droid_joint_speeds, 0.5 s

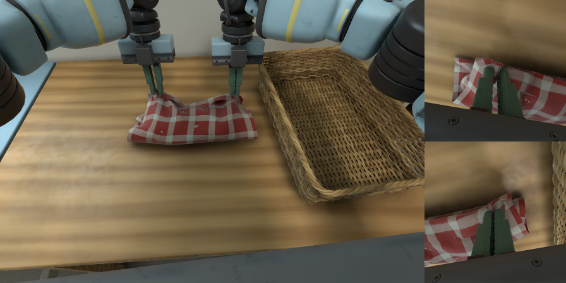R joints 123 12 -97 54 -75 96 -134, 602 -109 73, -25 1 -97, -7 -100 1, 2. L joints 126 3 -104 40 111 -96 31, 624 87 77, -24 1 -97, -7 -100 1, 8. Torso joints 351. Base. Camera 204 -8 439, 56 -6 -83, -11 -99 0

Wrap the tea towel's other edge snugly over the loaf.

[-0.06, -0.06, -0.01, -0.12, -0.02, -0.02, -0.07, 1.00, -0.08, -0.06, 0.00, -0.14, -0.03, 0.02, -0.08, 0.94, 0.000, 0.000, 0.000, 0.000]
